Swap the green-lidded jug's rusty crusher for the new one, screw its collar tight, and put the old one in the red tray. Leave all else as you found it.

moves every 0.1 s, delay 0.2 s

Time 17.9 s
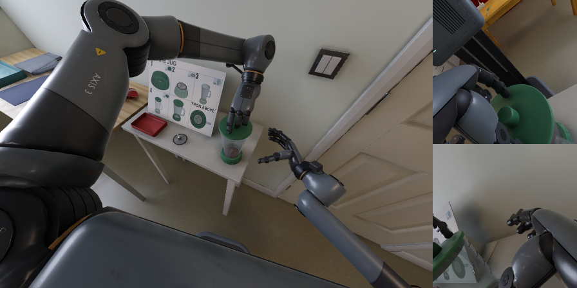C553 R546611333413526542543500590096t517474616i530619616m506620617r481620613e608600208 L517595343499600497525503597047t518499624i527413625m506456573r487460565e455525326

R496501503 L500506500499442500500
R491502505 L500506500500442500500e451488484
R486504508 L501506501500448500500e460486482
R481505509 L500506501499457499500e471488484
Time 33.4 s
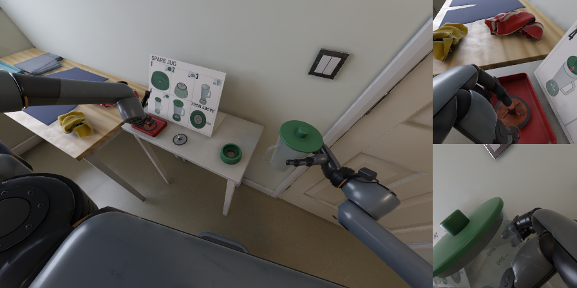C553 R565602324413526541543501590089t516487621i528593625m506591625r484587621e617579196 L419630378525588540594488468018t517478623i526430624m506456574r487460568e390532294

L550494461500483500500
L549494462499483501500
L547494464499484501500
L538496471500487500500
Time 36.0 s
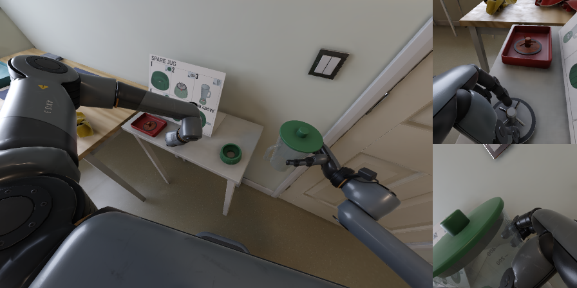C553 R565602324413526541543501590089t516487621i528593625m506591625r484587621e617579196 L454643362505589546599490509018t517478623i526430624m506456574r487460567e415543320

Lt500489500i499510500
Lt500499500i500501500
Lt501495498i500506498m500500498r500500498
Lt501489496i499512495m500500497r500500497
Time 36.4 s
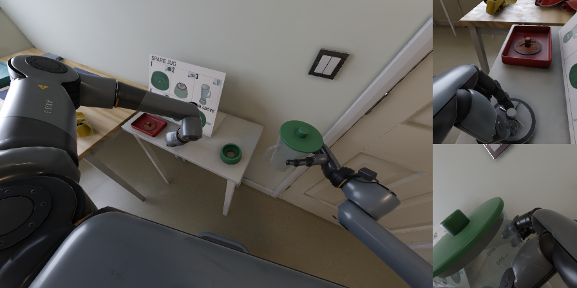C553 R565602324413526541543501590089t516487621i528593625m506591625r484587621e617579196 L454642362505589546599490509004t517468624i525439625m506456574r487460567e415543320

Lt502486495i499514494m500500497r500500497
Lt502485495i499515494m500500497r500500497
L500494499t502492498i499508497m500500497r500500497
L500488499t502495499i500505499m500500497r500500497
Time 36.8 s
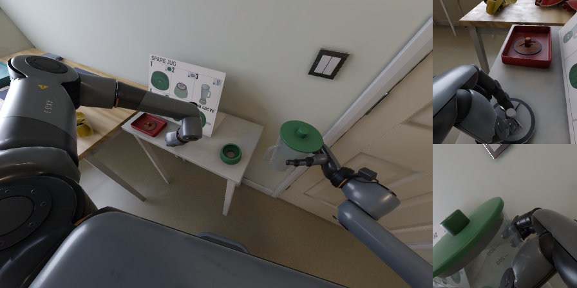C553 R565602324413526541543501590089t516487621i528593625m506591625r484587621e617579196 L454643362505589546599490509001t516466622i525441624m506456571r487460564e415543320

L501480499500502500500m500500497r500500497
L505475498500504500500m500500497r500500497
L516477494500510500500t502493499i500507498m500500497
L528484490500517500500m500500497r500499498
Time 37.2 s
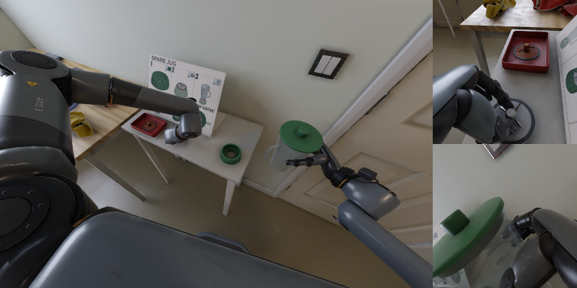C553 R565602324413525541543501590089t516487621i528593625m506591625r484587621e617579196 L454636362506589546599490507002t516467623i525440624m506456567r487460560e413540319

L541491486500526500500
L551495482500531500500e515492507
L554497480500534500500t502493498i500508497m500499499r500499499
L555498480500534500500
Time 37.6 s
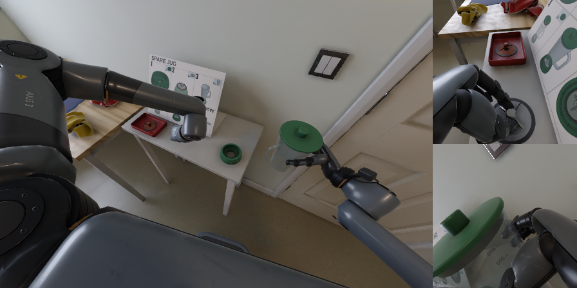C553 R565602324413526541543501590089t516487621i528593625m506591625r484587621e617579196 L469630357520589541597489477002t516467623i525440625m506456564r487459558e413536318

Rt501521503i499474499r499497500 L555498481500534499500t502492498i499509497r500499499
L555497481500534499500t502490497i499510497
L555497481500534499500t502488496i499512496
Ri499474499r499497500 L553499482500533499500t503486496i499514495
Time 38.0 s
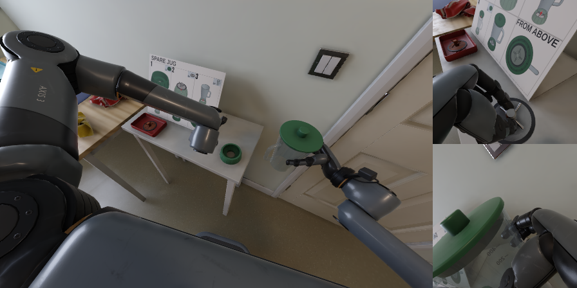C553 R565602324413525541543501590089t516487621i528593625m506591625r484587621e617579196 L493629348538589526573488433002t516467623i525440624m506455563r486458556e421534322

Ri499474499r499497500 L538504488500524499500t504484495i499516494e515499505
Ri499474499r499497500 L521508493500513499500t504483494i499517493
Ri499474499r499497500 L507507498500505499500
Ri499474499r499497500 L501503500t504486495i499514494
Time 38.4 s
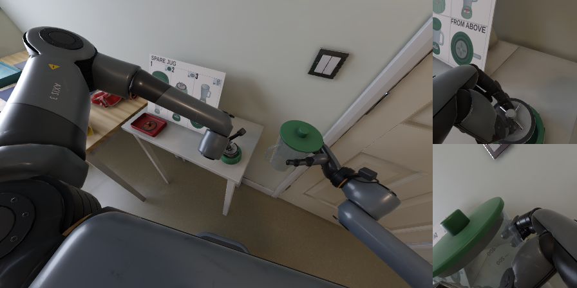C553 R565602324413525541543501590089t516487621i528593625m506591625r484587621e617579196 L512630341546588508540487409001t516466623i525441624m506455563r486457556e429534325

Ri499474499r499497500 Lt503492498i499509497
Ri499474499r499497500 Lt503494498i499507497
Ri499474499r499497500 L499500500499500501500
Ri499474499r499497500 L499500500498500503500
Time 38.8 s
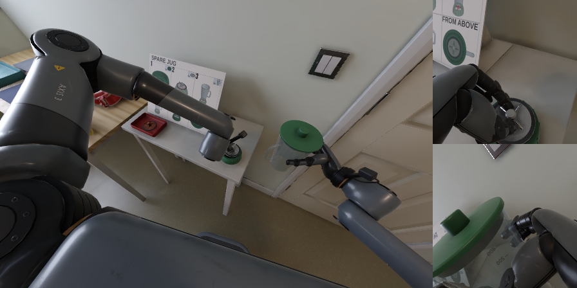C553 R565602324413526541543501590089t516487621i528593625m506591625r484587621e617579196 L514631341547588507538487408002t516466623i525441624m506455563r486457556e430534325

Ri499474499r499497500 L499501501498500505500
Ri499474499r499497500 L500501501497500506500
Ri499474499r499497500 L500501502497500506500
Ri499474499r499497500 L500503501498500504500
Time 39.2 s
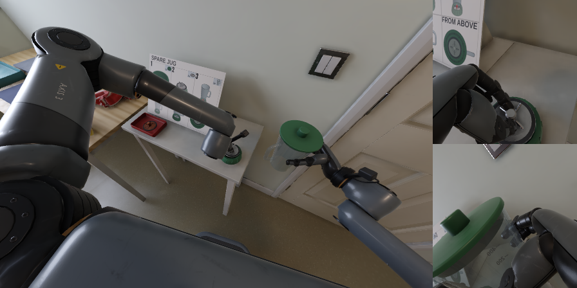C553 R565602324413526541543501590089t516487621i528593625m506591625r484587621e617579196 L513632341543590504538486409002t516467623i525441624m506455563r486457556e431534326

Ri499474499r499497500 L500505500
Ri499474499r499497500 L501504499
Ri499474499r499497500 L503502500500500499500
Ri499474499r499497500 L502503501501500497500
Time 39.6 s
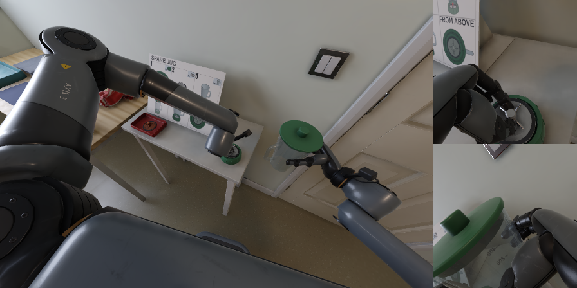C553 R565602324413525541543501590089t516487621i528593625m506591625r484587621e617579196 L513634341538592502539486409002t516467623i525441624m506455563r486457556e433534326

Ri499474499r499497500 L499505500501500495500
Ri499474499r499497500 L497508499501500493500
Ri499474499r499497500 L497510499502500493500
Ri499474499r499497500 L498509499
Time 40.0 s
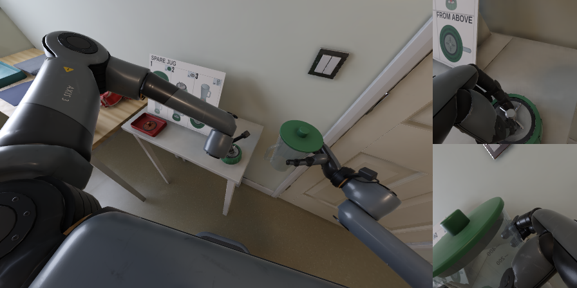C553 R565602324413525541543501590089t516487621i528593625m506591625r484587621e617579196 L514636341543590503538485409002t516467623i525441624m506455563r486457556e433536326

Ri499474499r499497500 L499506499
Ri499474499r499497500 L500503500
Ri499474499r499497500 L500502500
Ri499474499r499497500
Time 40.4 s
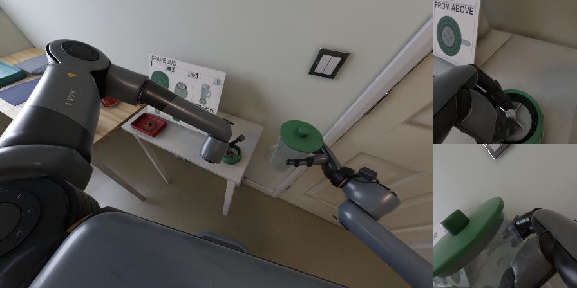C553 R565602324413526541543501590089t516487621i528593625m506591625r484587621e617579196 L513639341547588504538484409002t516467623i525441624m506455563r486457556e431539326

Ri499474499r499497500
Ri499474499r499497500
Ri499474499r499497500
Ri499474499r499497500 Lt502494499i499505499
Ri499474499r499497500 Lt501498500i500502500
Ri499474499r499497500 Lt500501500i500499500
Ri499474499r499497500 Lt500501500
Ri499474499r499497500 Lt500502500i500498500
Ri499474499r499497500 Lt500502500i500498500
Ri499474499r499497500 Lt500506500i500495500m500500502r500501502
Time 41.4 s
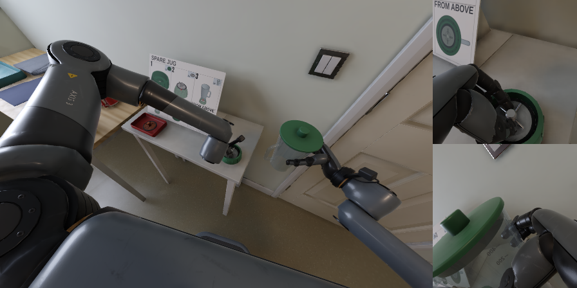C553 R565602324413525541543501590089t516487621i528593625m506591625r484587621e617579196 L513639341547588504538484409005t516469623i525439624m506455563r486457556e431539326

Ri499474499r499497500 Li500494500m500501506r500501505
Ri499474499r499497500 Lm500502507r500501505
Ri499474499r499497500 Lm500501507r500501506
Ri499474499r499497500 Lt501501500m500500505r500501505
Ri499474499r499497500 Lm500499504r500501504
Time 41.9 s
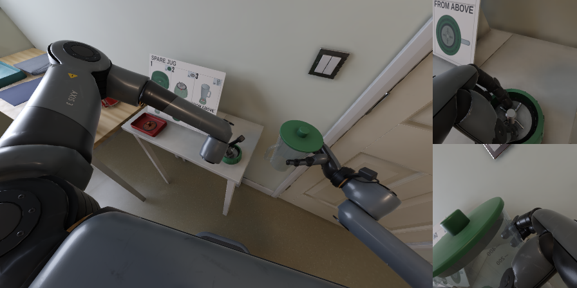C553 R565602324413525541543501590089t516487621i528593625m506591625r484587621e617579196 L513639341547588504538484409013t516474623i525433624m506456569r487459561e431539326

Ri499474499r499497500 L499498500
Ri499474499r499497500 L499495500r500500501
Ri499474499r499497500 L500490500r500500501
Ri499474499r499497500 L500482500
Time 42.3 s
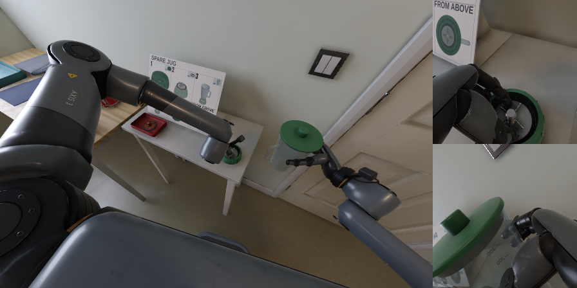C553 R565602324413525541543501590089t516487621i528593625m506591625r484587621e617579196 L513639341547588504538484409014t517475623i525432625m506456574r487460566e431539326

Ri499474499r499497500 L499474500500502501500
Ri499474499r499497500 L497466500501505503500
R498499500i499474499r499497500 L495459502502509506500e486468488
R492499503499500499500i499474499r499497500 L492453503502515510500e483463482
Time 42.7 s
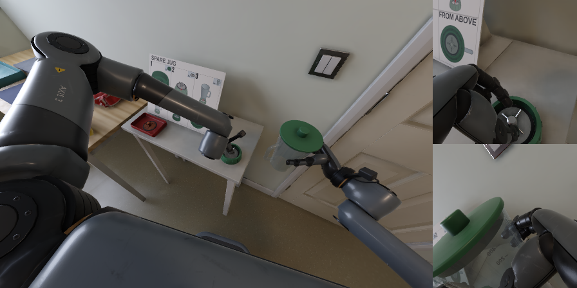C553 R565602324413525541543501590089t516487621i528593625m506591625r484587621e617579196 L513632341547588504537484408014t517475623i525432625m506456575r487460567e429534325

R484500507499500498500i499474499r499497500 L490449504502519513500e478464477
R471500514499500497500i499474499r499497500 L490447505503521514500e476469475
R460501519498500497500i499474499r499497500 L489446505503522514500
R455501521498500496500i499474499r499497500e491531535 L489446505503522514500
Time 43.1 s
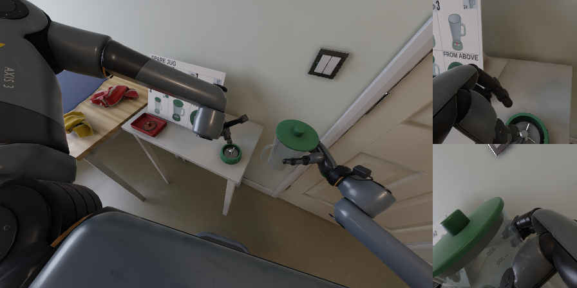C553 R561602325413527541543501590089t516487621i528593625m506591625r484587621e617581198 L509613343535594498519491402014t517475623i525432625m506456575r487460567e421520318

R453501522498500495500i499474499r499497500e489530539 L489446504503521514500
R453500522498500495500i499474499r499497500e485529542 L489446504503521514500
R455501521498500496500i499474499r499497500e482527543 L490450503503520513500
R458503520498500497500i499474499r499497500e480524540 L493462503502516510500
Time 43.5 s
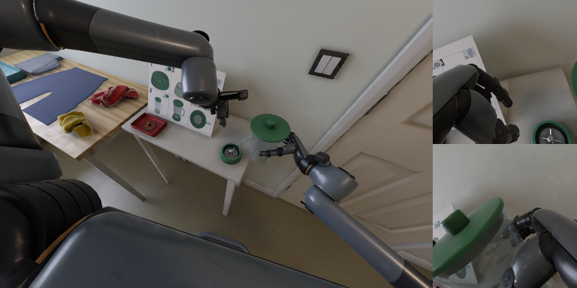C553 R543604334415533540543501590089t516487621i528593625m506591625r484587621e613595212 L505590345514599495488497401015t517475623i525432625m506456575r487460567e412511307

R462505518498500497500i499474499r499497500e478520535 L495475502501510507500
R471507513i499474499r499497500e480515524 L498488501501505504500
R480510509i499474499r499497500e483512514 L499496500
R488510505i499474499r499497500e488508507
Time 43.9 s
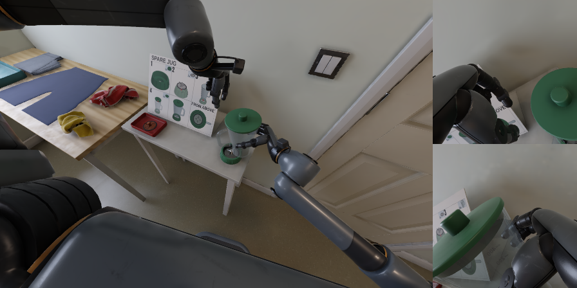C553 R525605343417539539543501590089t517487621i528593625m506591625r484587621e604605229 L501573347499600496465496406015t517475623i525432625m506456575r487460567e408509302

R493506502500500500500i499474499r499497500
R497502501i499474499r499497500
Ri499474499r499497500
Ri499474499r499497500
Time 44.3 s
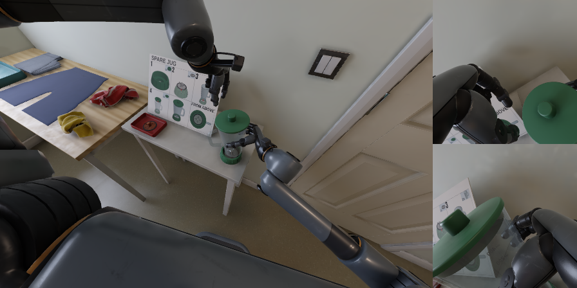C553 R518609346417540539543501590089t517487621i528593625m506591625r484587621e599609233 L501572347497600497464496407015t517475623i525432625m506456575r487460567e407508301

Ri499474499r499497500
Ri499474499r499497500
Ri499474499r499497500
R500502500i499474499r499497500 L501500500500496500500t500507500i501493500
R500506500i499474499r499497500 L502501499500487500500t500512500i501488500
R500508500i499474499r499497500 L503503499500474500500t500516500i502484500
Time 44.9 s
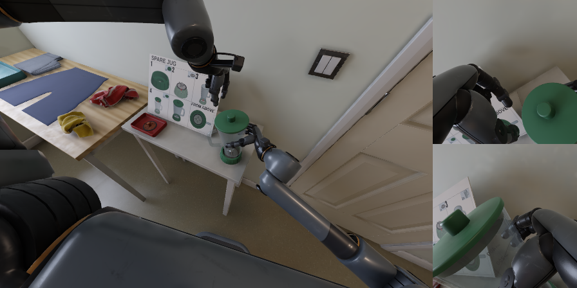C553 R518610346417540539543501590089t517487621i528593625m506591625r484587621e598609233 L501572347497600497464496407015t517475623i525432625m506456575r487460567e407508301

R500507500i499474499r499497500 L505504498500461501500t500518500i502483500
R499506501i499474499r499497500 L507505498500452501500t500516500i502485500e551480517
R497503502i499474499r499497500 L508505498500448501500t500510500e558483516
R497502501501500502500i499474499r499497500 L507505498500447501500e558490515
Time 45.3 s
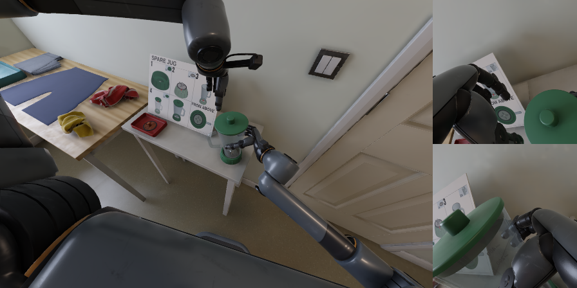C553 R518613346417540539543501590089t517487621i528593625m506591625r484587621e597611233 L502573347498600496500496400039t517492624i527415625m506456575r487460567e417504306

R501503499503500505500i499474499r499497500 L506505498500447501500e554498514
R505505497503500506500i499474499r499497500 L506506497500447501500
R507504496503500507500i499474499r499497500 L506506497500447502500e544508510
R506503497503501506500i499474499r499497500 L506506498500447502500e540507506
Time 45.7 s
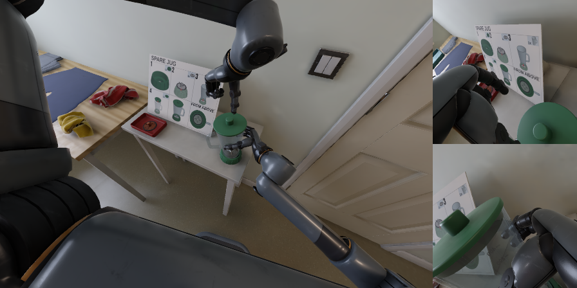C553 R517614346416536540543500590089t517487621i528593625m506591625r484587621e594613231 L504575346499600495571498429054t517502624i528406625m506456575r487460567e440500312

R503503498i499474499r499497500 L506506498500448501500e531511507
Ri499474499r499497500 L506505498500448500500e520517510
Ri499474499r499497500 L505506499500448500500e512520511
Ri499474499r499497500 L505506499500448501500e504520511
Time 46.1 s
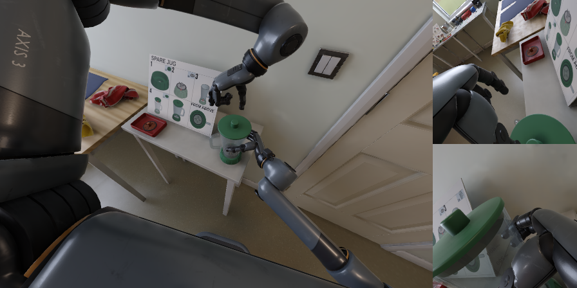C553 R519616345414528541543500590089t517487621i528593625m506591625r484587621e591615225 L507578345498600496600502501054t517502624i528406625m506456575r487460567e456504316

Ri499474499r499497500 L505506498500447501500e496518510
Ri499474499r499497500 L505505498500447500500e488514509
Ri499474499r499497500 L505505499500448500500e480511507
Rt500521503i499474499r499497500 L505505499500448500500e472508505
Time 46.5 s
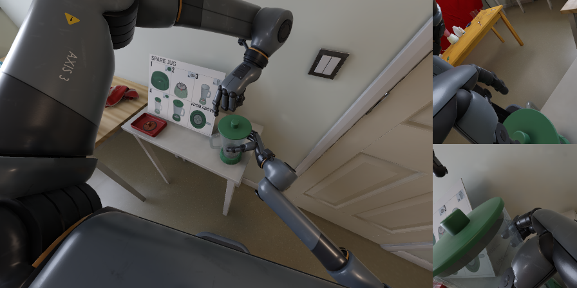C553 R519616345414529542543500590089t517487621i528593625m506591625r484587621e591615225 L510580344498600496570504571054t517502624i528406625m506456575r487460567e459512320

Ri499474499r499497500 L505505499500447500500
Ri499474499r499497500 L505505498500447499500
Ri499474499r499497500 L505505498501447499500
Ri499474499r499497500 L506505498501448500500e459490488
